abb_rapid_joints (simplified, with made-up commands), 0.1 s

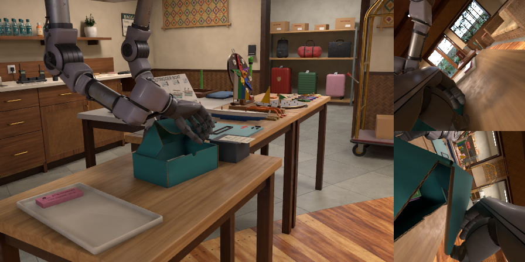R joints -8 -1 76 -116 60 42, 394 -41 143, 52 25 -81, -15 97 20, 18, tips 15 30 124, 22 64 126, 5 63 125, -12 64 122, -32 65 109. L joints -26 -2 61 -99 64 28, 145 19 45, 20 -45 -87, 0 89 -46, 18, tips 15 -30 124, 22 -63 125, 5 -63 125, -12 -64 122, -32 -64 109. Torso joints 702. Base. Camera 974 -936 406, -54 81 -22, 84 55 -2
T_ROB_R: MoveAbsJ [-7.6,-0.8,76.0,-116.4,59.8,42.0], v10, fine, tool0;
T_ROB_R: g_MoveTo 18.3;
T_ROB_R: Set_thumb [15.4,30.4,124.1];
T_ROB_R: Set_index [22.0,64.1,125.5];
T_ROB_R: Set_middle [5.0,63.3,125.2];
T_ROB_R: Set_ring [-12.3,63.7,121.6];
T_ROB_R: Set_little [-31.7,64.5,109.4];
T_ROB_L: MoveAbsJ [-25.9,-1.5,61.4,-98.6,63.7,28.1], v10, fine, tool0;
T_ROB_L: g_MoveTo 17.5;
T_ROB_L: Set_thumb [15.1,-30.4,124.1];
T_ROB_L: Set_index [21.9,-62.9,125.5];
T_ROB_L: Set_middle [5.0,-63.0,125.4];
T_ROB_L: Set_ring [-12.2,-63.7,121.8];
T_ROB_L: Set_little [-31.6,-63.9,109.3];
Set_torso [702.0];
Set_base [0.0,0.0,0.0];

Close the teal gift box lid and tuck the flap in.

T_ROB_R: MoveAbsJ [-6.6,-0.7,72.3,-117.1,61.2,43.8], v150, fine, tool0;
T_ROB_R: g_MoveTo 18.6;
T_ROB_R: Set_thumb [15.5,30.9,124.2];
T_ROB_R: Set_index [21.7,64.8,125.5];
T_ROB_R: Set_middle [5.0,62.9,125.4];
T_ROB_R: Set_ring [-12.0,63.8,121.6];
T_ROB_R: Set_little [-31.5,64.6,109.4];
T_ROB_L: MoveAbsJ [-25.7,-1.6,61.3,-98.7,63.7,28.6], v20, fine, tool0;
T_ROB_L: g_MoveTo 17.8;
T_ROB_L: Set_thumb [15.2,-30.2,124.1];
T_ROB_L: Set_index [21.6,-62.7,125.5];
T_ROB_L: Set_middle [5.0,-62.6,124.9];
T_ROB_L: Set_ring [-11.9,-63.7,121.8];
T_ROB_L: Set_little [-31.5,-65.5,109.5];
Set_base [0.2,-0.1,0.0];
